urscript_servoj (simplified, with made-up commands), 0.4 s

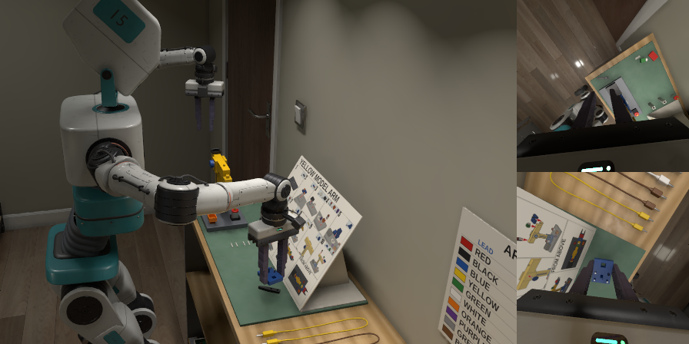R joints 112 69 -121 103 -85 78 105, 434 -391 885, 0 -1 -100, -96 -29 0, 43. L joints 125 60 -103 108 113 -102 -66, 401 291 1073, 0 0 -100, 91 -42 0, 34. Torso joints 341. Base. Camera 29 -1506 1706, 28 87 -40, 96 -29 3
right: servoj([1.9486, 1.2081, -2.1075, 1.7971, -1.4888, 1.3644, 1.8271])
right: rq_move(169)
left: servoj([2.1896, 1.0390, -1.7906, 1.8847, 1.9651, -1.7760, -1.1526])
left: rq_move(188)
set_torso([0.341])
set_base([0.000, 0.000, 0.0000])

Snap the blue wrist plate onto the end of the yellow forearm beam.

right: servoj([1.9777, 1.1194, -2.0261, 1.8887, -1.4329, 1.4374, 1.5373])
right: rq_move(191)
set_base([0.000, 0.000, -0.0001])
